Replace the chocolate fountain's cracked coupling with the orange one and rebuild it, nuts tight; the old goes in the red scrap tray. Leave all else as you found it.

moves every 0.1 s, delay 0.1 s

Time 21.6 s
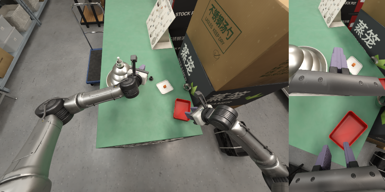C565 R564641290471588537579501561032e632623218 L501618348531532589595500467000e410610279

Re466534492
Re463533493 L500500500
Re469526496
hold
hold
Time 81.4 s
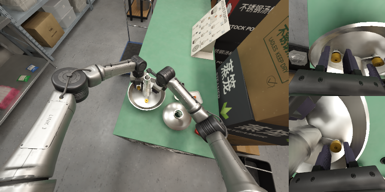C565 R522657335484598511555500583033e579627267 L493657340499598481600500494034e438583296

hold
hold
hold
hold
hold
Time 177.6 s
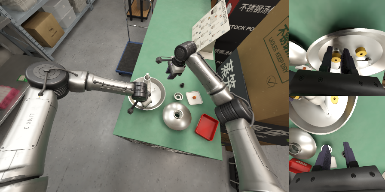C565 R539633345481598497484500599033e591604279 L504657312514598513430500571024e425575295

L505500498500443500500
L506500499500441500500e518512501
L506500500500441500500e518513500
L506500501500441499500e519512500
L505500503500443499500
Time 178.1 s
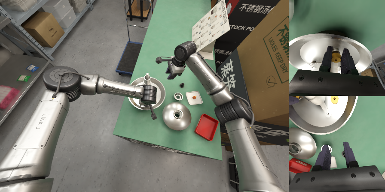C565 R539633345481598497484500599033e591604279 L507657311495598519403500474024e432581296

L505500503500447499500
L504500503500453499500
L503500503500466500500e509506499
L501500501500484500500
hold
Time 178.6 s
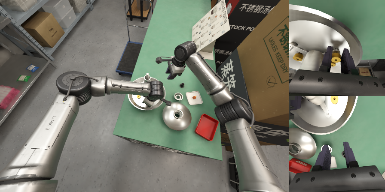C565 R539633345481598497484500599033e592604279 L508657312483598509452500412024e439587295

hold
hold
L501500500500500500510
hold
hold
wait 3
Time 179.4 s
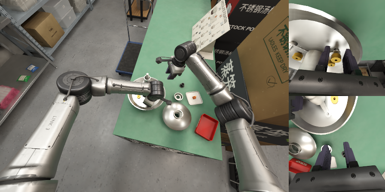C565 R539633345481598497484500599033e591604279 L509657312483598509453500412034e440586295

L499500500500506500500
L499500499500516499500
L498500498500530499500
L496500497500543500500e490489502
L495500497500552500500e487486502
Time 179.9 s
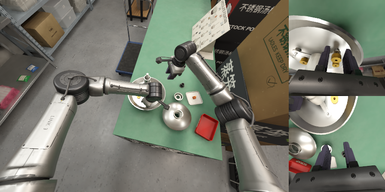C565 R539633345481598497484500599033e591604279 L508657312487598514427500431034e438586295

L495500498500556500500e483486501
L494500499500558500500e482487500
L494500500500559500500e483486500
L494500502500559500500e482488499
L495500503500558500500e485489499
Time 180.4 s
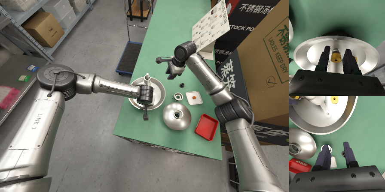C565 R539633345481598497484500599033e591604279 L505657311506598518404500528034e429578296

L496500503500554500500e488490499
L497500503500548500500e494490500
L498499502500534500500
L499499502500516500500
hold
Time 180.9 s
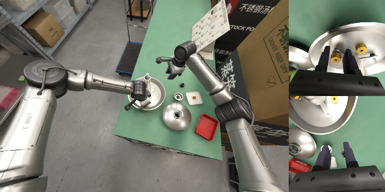C565 R539633345481598497484500599033e591604279 L503657312517598508454500589034e424573295

hold
hold
L500500500500500500467
hold
hold
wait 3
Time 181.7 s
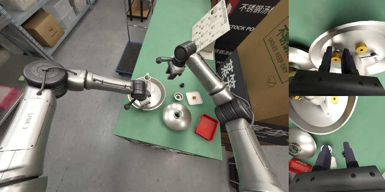C565 R539633345481598497484500599033e591604279 L503657312517598508455500589023e424573295

L500500500
hold
L500500500500494500500
L501500499500484500500
L502500498500470500500
L503500497500457500500
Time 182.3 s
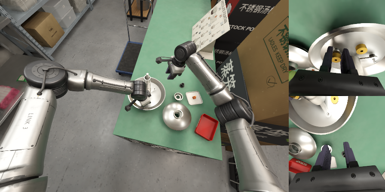C565 R539633345481598497484500599033e591604279 L504657312516598510446500584022e424574295

L504500497500448500500e511509501
L505500498500444500500e514511501
L506500499500442500500e517512501
L506500500500440500500e518514500
L506500502500441500500e519512500
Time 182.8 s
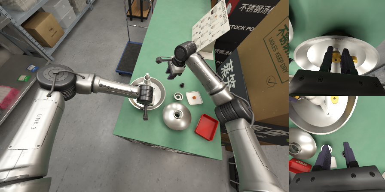C565 R539633345481598497484500599033e591604279 L506656311501598519400500507022e430579296

L505500503500443500500e517513499
L505501503500446500500e514514498
L504500503500452500500e511511498
L502499502500466500500e507506499
L501498501501484500500
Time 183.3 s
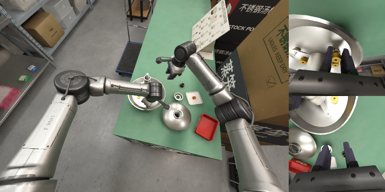C565 R539633345481598497484500599033e591604279 L508657312484598511441499419022e439586295

L500494500
L500488500
L500488501
hold
L500499500
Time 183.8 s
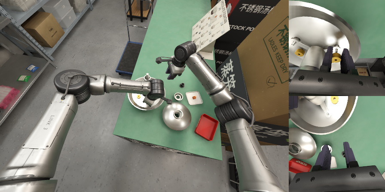C565 R539633345481598497484500599033e591604279 L508653312483598509453500412022e439584296

hold
hold
L510500502500501500500
L521501504500503500500
L526504509500504500500
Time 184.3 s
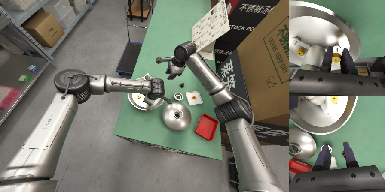C565 R539633345481598497484500599033e592604279 L510653313483598509452500412022e440585296

L524507514500505499500
L517511515500504499500
L511513513500503500500
L506515507
L502513502e504505498
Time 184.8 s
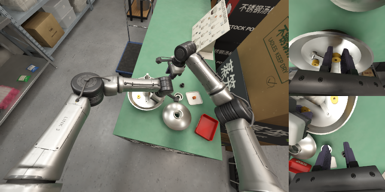C565 R539633345481598497484500599033e591604279 L520657319484598510446499416022e452588294

L500508500e503500500
Le501499500
hold
hold
R500501500500500500519 L500500500500500500511
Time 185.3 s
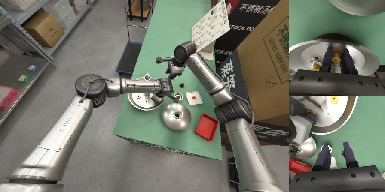C565 R539633345481598497484500599033e591604279 L521661320484598510446500416022e454589294

R500500500
hold
hold
hold
hold
L500498500
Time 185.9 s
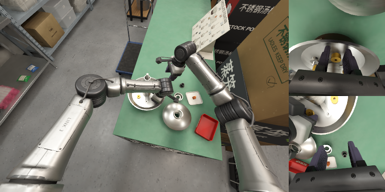C565 R539633345481598497484500599052e591604279 L521661320484598510446500416033e454589294

L500488500
L498476499500501500500
L492467495501509500500
L485464489501519501500
L478470483502529501500e468472506
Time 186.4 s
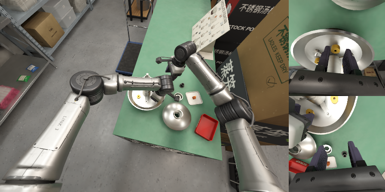C565 R540633345481598497484500599052e591604279 L520652319485598511441500419033e450584295

L472478478502537501500
L468482477502540502500
R499498499500502500500 L465480479503540502500
R495489499500512500500 L460475485506539501500e447473493
R489478498500523499500e499497501 L454470490509537500500e439468487
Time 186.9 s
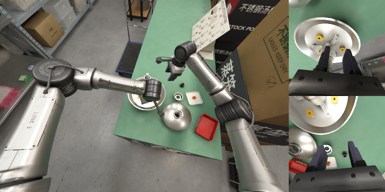C565 R539632345481598497485500599052e592604279 L505639308494597524405501470033e429572296

R484468497499532499500e493497505 L450466497511534499500e433468479
R482463496499537499500e494491508 L448463503512531499500e428472471
R481460496500540500500e500475510 L448461510514530497500e425476459
R481464495500541500500e503468511 L451465517515530496500e427483452
R479470491499541500500e501469510 L461473529514528495500
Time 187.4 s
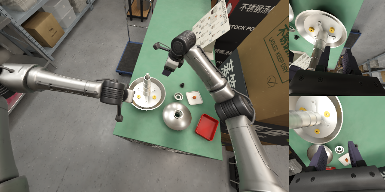C565 R532616343484598508542500591052e590598282 L479620307516590541405502531033e394556283

R476477488499541500500e494475510 L471481540513524494500
R473484485499541500500e490480509 L481487538510518494500
R471491483499541500500e489478509 L488491528507512495500
R469497480499541500500e486479509 L495496514504506497500
R469499480500538500500e483482508 L499499505
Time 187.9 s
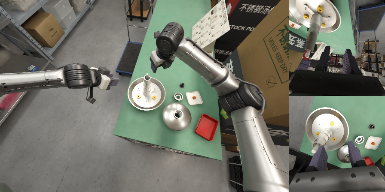C565 R519605336493599516593500538052e587585287 L465610323542577548424500565033e375554266

R473506486500526500500e481493506 L500500501500500500500
R478511494500513500500
R488510499
hold
hold
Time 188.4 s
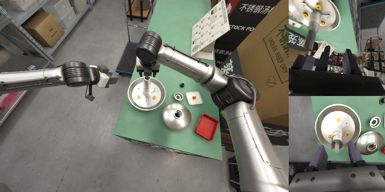C565 R506608330501598517600499499052e578581289 L464610325543576548425500567033e374555266

hold
R500509500
R500518500
R500524499
R500523500500501501500
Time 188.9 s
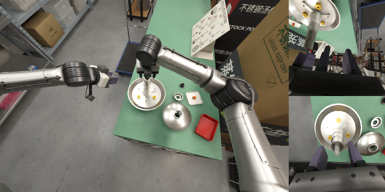C565 R506612330500598517600500499052e579584289 L464610325543576548425500567033e374555266

R500519500
R500514500
R500508500
hold
hold
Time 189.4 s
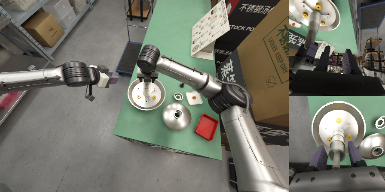C565 R506621330500598517600501498052e579589288 L464610325543576548425500567033e374555266

hold
R500500500500500500460
R500500500500500500460
R500500500500500500460
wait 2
R500500500500500500460
R500500500500500500465
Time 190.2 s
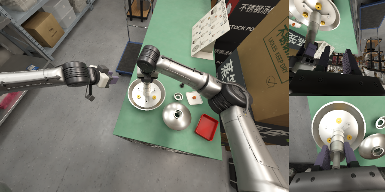C565 R506621330500598517600501498035e579589288 L464610325543576548425500567033e374555266

hold
R500497500
R501492500
R501485500
R500478501500500499500
R500469501
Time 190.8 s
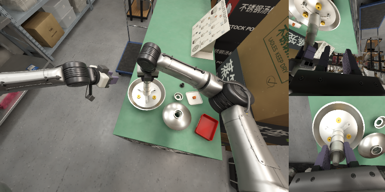C565 R506617330500599517600501498035e579587288 L464610325543576548425500567033e374555266

R499462500e499475505
R500459500e502466505
R500459501e502462504
R500459501e501458503
R500459500e500459501
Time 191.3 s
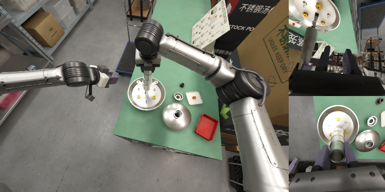C565 R506597330501599517600500498035e579573290 L464610325543576548425500567033e374555266

R500459500e501462499
R500460501e499465498
R500459501e497465497
R500459500e498464495
R500462500e497469495
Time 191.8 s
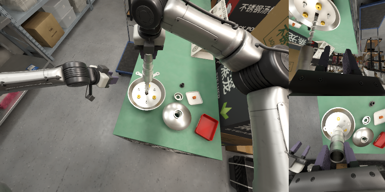C565 R506576330501599517600500498035e578553290 L464610325543576548425500567033e374554266

R500467500e496474495
R499476500e497481496
R500488501e499488497
Re501498499
hold
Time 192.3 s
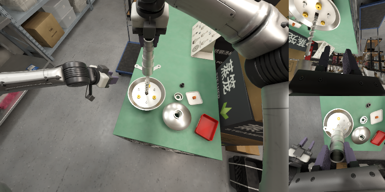C565 R506564330501599517600500498035e577541288 L464610325543576548425500567033e374554266

hold
R501498486e507494497 L500500500500500500497
R502498470e517486492
R504498452e523485490
R505499440e524489490
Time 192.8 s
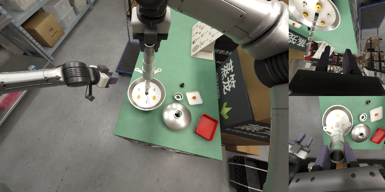C565 R507564322500598517600500498035e580539287 L464610325543576548425500567030e374555266

R505502432e522493491
R505508432e518497493
R504527444e513507498
R503547459
R502560476
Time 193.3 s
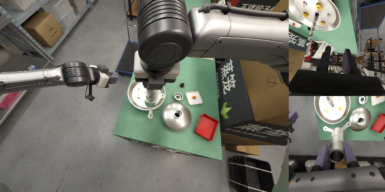C565 R510572290501598518600500498035e590537283 L464610325543576548425500567030e374554266

R501562487
R501560493
R500555496 L502499500
R500553498 L512496499
R500552499 L525491497501499499500
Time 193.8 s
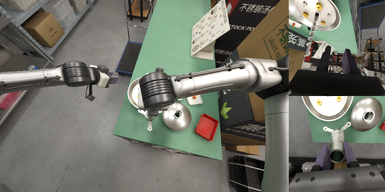C565 R510604285500598518600500498035e591555287 L465610325543576548425500567030e374554266

R501551500 L540484494502499498500
R501549500 L552479492503499497500
R501546500 L559477492504499497500e541490531
R501540500 L559480494503498497500e547490531
R500529500 L549494502502498498500e541497526
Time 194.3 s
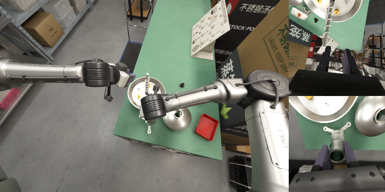C565 R511630284501598517600500498035e591572287 L490600321545572552424500565030e388552278

R500517500 L535510510501499499500
R500507500 L522518514
L514517513
L506511508
hold
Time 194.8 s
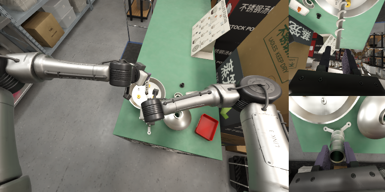C565 R511637284501599517600500498035e590578287 L504606327545571554423500564030e404554288

R499499500
hold
R500499500
hold
R500500500500500500517 L502503503
L505509507
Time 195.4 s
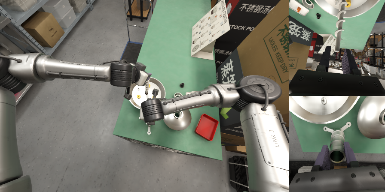C565 R510637284501599517600500498035e590578287 L504606327545571554423500564030e405555289

R500494500 L508514509
R500483500 L508515509
R500476500 L506511507501500500500
R500476500 L503505504
R500482500
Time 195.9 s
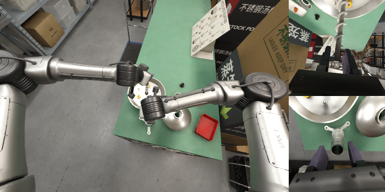C565 R510630284501598517600500498052e590575287 L508612331545571554423500564030e409560291

R500491500
hold
hold
R500500500500500500478 L500500500500500500470
hold
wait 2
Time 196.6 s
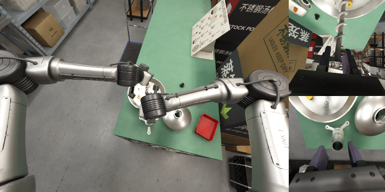C565 R510627284501599517600500498052e591572287 L508612331545571554423500564030e409560291

hold
hold
hold
hold
L500499500
L500494500
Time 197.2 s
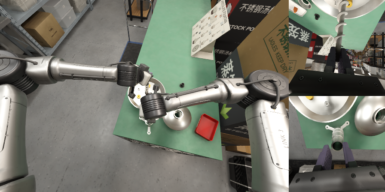C565 R510627284501599517600500498030e591572287 L508612331545571554423500564011e409560291

L499486500
L498478500e496481497
L495474499
L480479497
R501500502500499500500 L462488495
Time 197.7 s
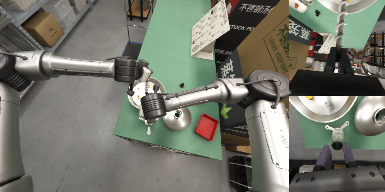C565 R510627284501599517600500498030e591572287 L507604331545571555423500564011e408554290

R502498514500497500500 L451496493e455497476
R504496529500494500500 L449499492e453499472
R506496547500491500500 L450500493e456500470
R505501559500490500500 L452500493e458501468
R498515563500492500500 L459500494e468500472
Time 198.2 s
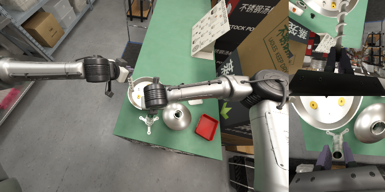C565 R512626296499599517600500507030e593571286 L483601327545570555423500564011e386552277

R491529561 L469501496
R487539551 L484500498
R488541540
R491537525 L500500500
R495530514
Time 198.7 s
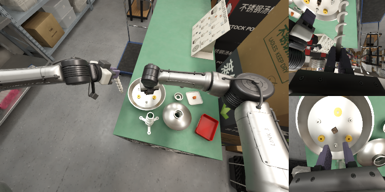C565 R508640324498599516599500514030e584579289 L470601325545571554423500564011e376553267

R497518505
R498506501501499501500
hold
hold
hold
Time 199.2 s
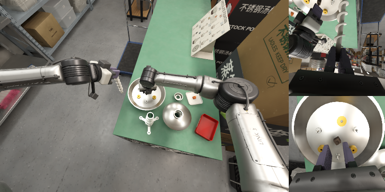C565 R506648328497598517599500515030e580584288 L470601325545571554423500564011e376553267

Re501512497
Re502527493
Re501535490
Re498536489
Re496535488
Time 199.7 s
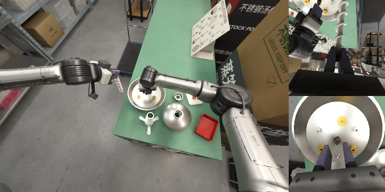C565 R506648328497599517599500514030e581593286 L470601325545571554423500564011e376553267

Re493535487
Re491534486
Re488532486
Re486531485
Re484530485
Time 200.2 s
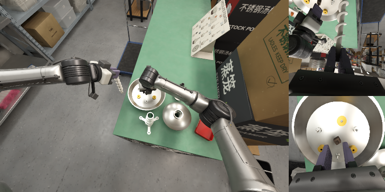C565 R506648328497599517599501515030e578611279 L470601325545571554423500564011e376553267

R500501500e485524487
Re491513493
hold
hold
hold
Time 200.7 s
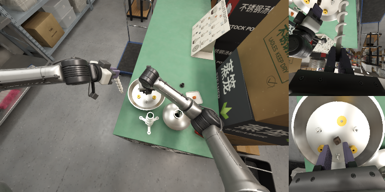C565 R506648328497599517599500514030e572621274 L470601325545571554423500564011e376553267

hold
R501501500500480500500
R501503501500463499500
R502511501500471499500
R501519500500489500500
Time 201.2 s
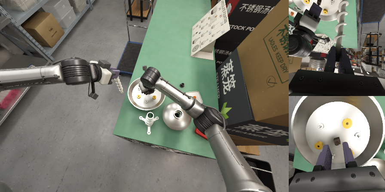C565 R506649328493599516589499545030e575619274 L470601325545571554423500564011e376553267

R500522499
R500519500
R500516500
R500514500
R500509499
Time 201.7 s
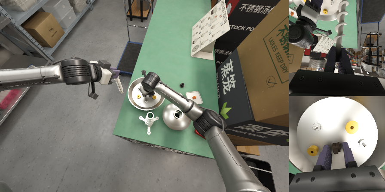C565 R507659328492599515587500549030e575622272 L470601325545571554423500564011e376553267

hold
hold
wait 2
R500500501500500500470
hold
hold
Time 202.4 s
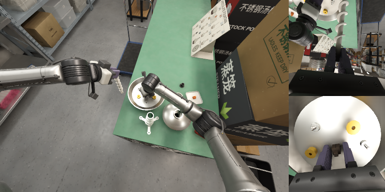C565 R507661328492599515587500549030e575623272 L470601325545571554423500564011e376553267

hold
hold
hold
R500497500
R500492500
